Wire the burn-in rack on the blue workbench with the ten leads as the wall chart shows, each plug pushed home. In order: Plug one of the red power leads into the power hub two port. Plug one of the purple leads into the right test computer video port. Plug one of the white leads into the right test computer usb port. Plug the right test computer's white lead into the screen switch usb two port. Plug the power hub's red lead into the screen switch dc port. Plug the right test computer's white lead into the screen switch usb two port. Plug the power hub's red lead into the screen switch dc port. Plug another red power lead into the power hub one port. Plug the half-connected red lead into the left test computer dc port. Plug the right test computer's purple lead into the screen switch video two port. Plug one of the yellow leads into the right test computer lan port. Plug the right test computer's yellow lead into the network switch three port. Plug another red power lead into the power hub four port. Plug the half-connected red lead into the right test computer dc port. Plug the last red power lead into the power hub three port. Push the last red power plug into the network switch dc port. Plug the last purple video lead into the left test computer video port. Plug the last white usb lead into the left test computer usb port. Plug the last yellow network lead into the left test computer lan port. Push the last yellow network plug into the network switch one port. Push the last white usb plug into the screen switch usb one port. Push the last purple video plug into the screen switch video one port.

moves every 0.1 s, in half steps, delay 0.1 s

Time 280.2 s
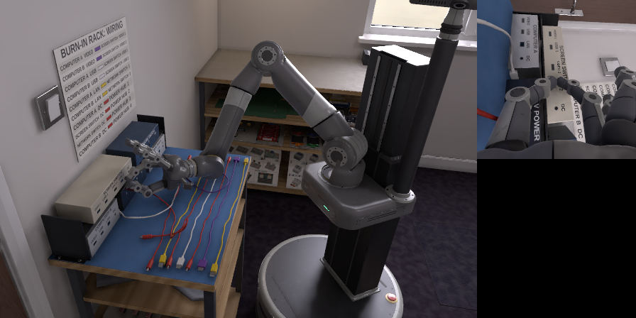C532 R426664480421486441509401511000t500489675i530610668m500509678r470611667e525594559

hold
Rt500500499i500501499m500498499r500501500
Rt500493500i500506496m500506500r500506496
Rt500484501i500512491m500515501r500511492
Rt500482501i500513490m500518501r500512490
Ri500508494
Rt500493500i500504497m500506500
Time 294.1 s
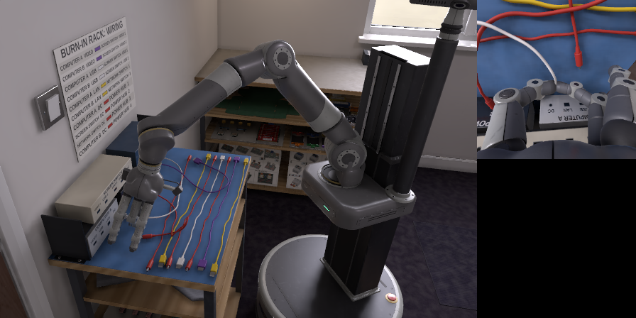C532 R434682457475597493485489402000t500488658i530602673m500507660r470600674e528580516

R531474502499514489500
R520482503499510491500i500494503
R508492503i500495502r500499500
Ri500496502
Rr500499500
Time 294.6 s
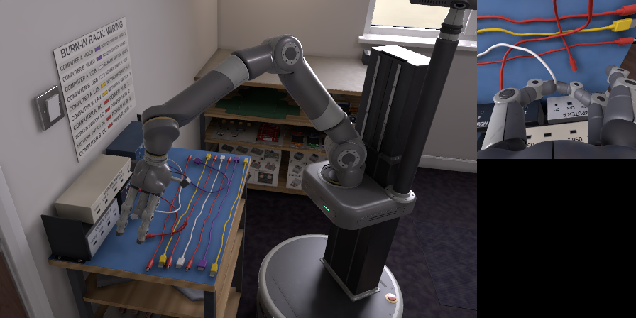C532 R440677458481598495476490404000t500488658i530596676m500507660r470595676e531578516

hold
Ri500499500
hold
R506490506499504497500
R517472518497510495500
R527456532498518493500
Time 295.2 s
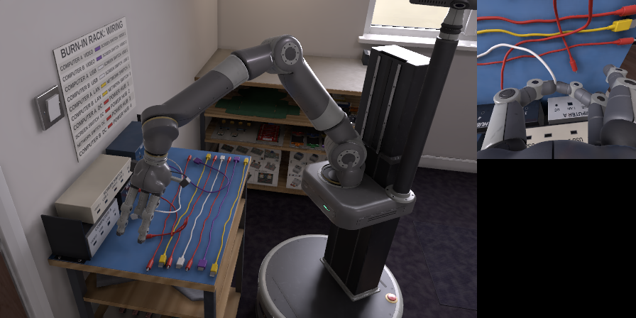C532 R441675459482598494473490404000t500488658i530594676m500507660r470595676e532577517

R534450545497522491500
R539454561496524492500
R542464582497526495500
R543470592497528495500
R537478597497528495500
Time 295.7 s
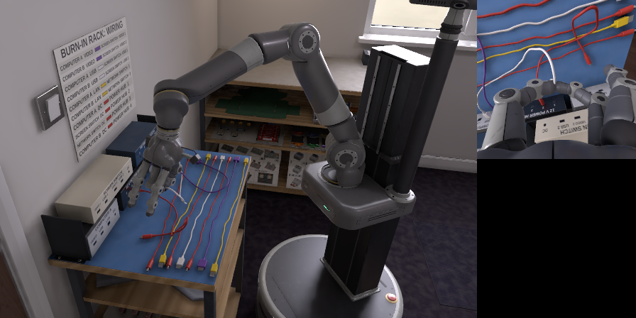C532 R452664475486599495453488413000t500488658i530594676m500507660r470595676e548567522

R534484602499532496500
R529488602499538497500
R523494602497542497500
R518498605497544497500
R515500606497546497500
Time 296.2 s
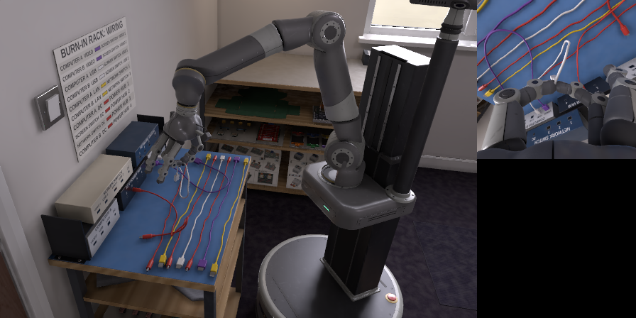C532 R460660503486599496425487435000t500488659i530594676m500508661r470595676e563562525

R518500605499546497500
R516500604498544499500
R517502602498542499500
R517506601498540499500
R515510595498534499500
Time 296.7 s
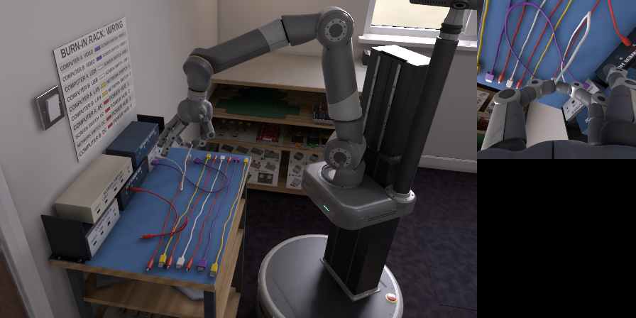C532 R464660532486599499405487472000t500488659i530594676m500508661r470595676e568560527

R513514593498528499500
R512518590498526499500
R511526580498522499500
R509538568499518502500e489508528
R506552551499512502500
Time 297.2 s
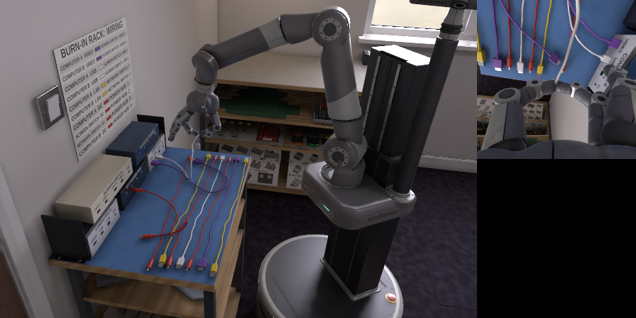C532 R468666557487599500401487498000t500488659i530594676m500508661r470595676e566562533

R504562527500506500500
R499566502
R499562491
R497548482
R496530473
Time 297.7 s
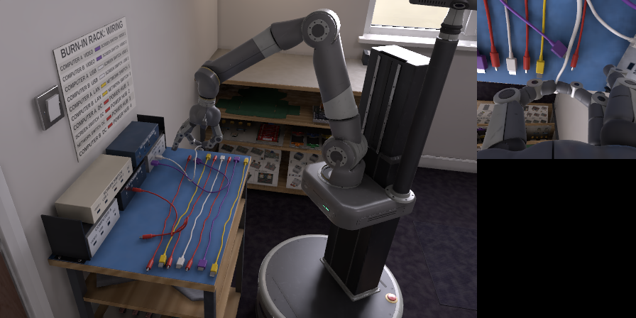C532 R468683560487599500401487502000t500488659i530594676m500508661r470595676e559564538

R497514476
hold
hold
hold
hold
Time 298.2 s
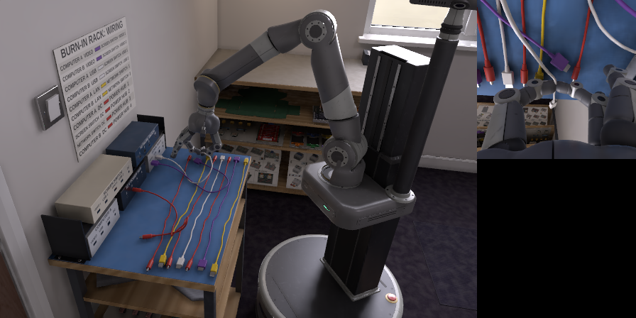C532 R468686557486599501401486502000t500488659i530594676m500508661r470595676e559565537

hold
hold
hold
hold
hold
hold
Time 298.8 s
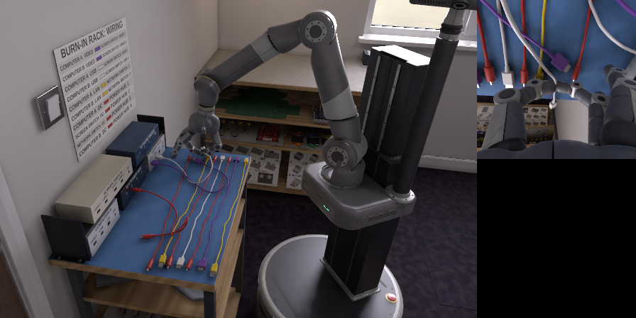C532 R468686557486599500401486502000t500488659i530594676m500508661r470595676e559565537

hold
hold
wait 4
R511500493
R521500488
R518502489
